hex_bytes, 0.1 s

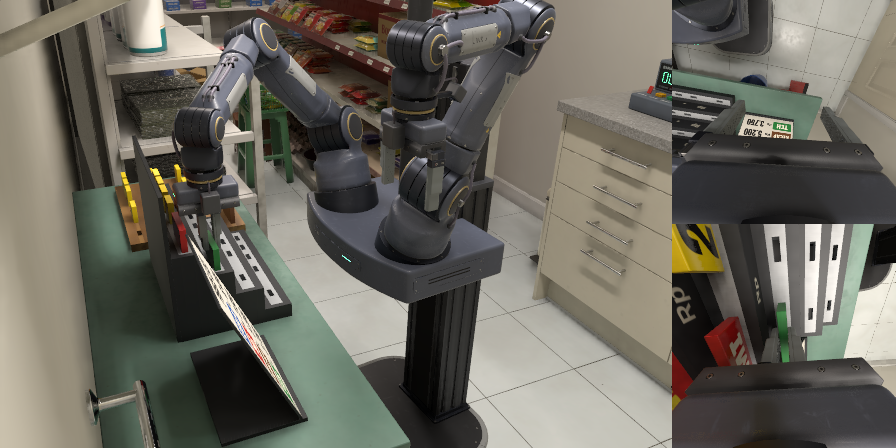R -234 554 1028, 0 100 0, 92 0 40, 11. L 117 394 910, 0 100 0, 49 0 -87, 110. Base. Camera 724, 0 45 89, 100 0 0

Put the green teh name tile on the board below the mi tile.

800800800800800800C3C800800800800800800000800800800
